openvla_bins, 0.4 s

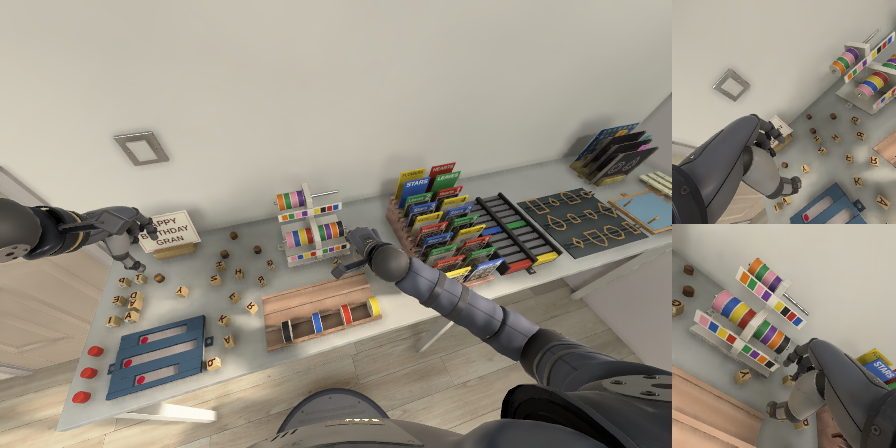R 53 82 710, -7 46 89, -27 -86 43, 39, tips 15 10 124, 15 84 126, 6 43 74, -10 40 66, -22 39 59. L -368 50 479, 0 64 77, 13 76 -64, 38, tips 15 -10 124, 15 -83 125, 6 -43 74, -10 -41 66, -22 -40 59. Base. Camera 1506, 0 -64 -77

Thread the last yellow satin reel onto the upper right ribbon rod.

155 187 100 101 135 122 104 128 128 128 128 128 128 128 128 128 128 128 128 128 128 128 128 128 128 128 128 128 101 128 128 128 128 128 128 128 128 128 128 128 128 128 128 128 128 128 128
